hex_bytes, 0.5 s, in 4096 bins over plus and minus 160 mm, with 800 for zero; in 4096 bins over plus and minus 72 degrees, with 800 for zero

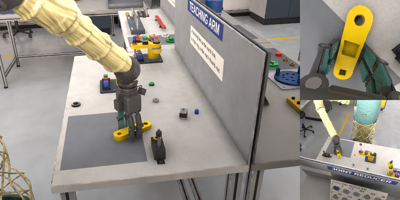R -84 633 979, -1 100 0, 57 0 -82, 57. Base. Camera 652, -1 47 88, 100 2 0

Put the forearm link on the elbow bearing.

7F27C67F78018007F27D5800800800
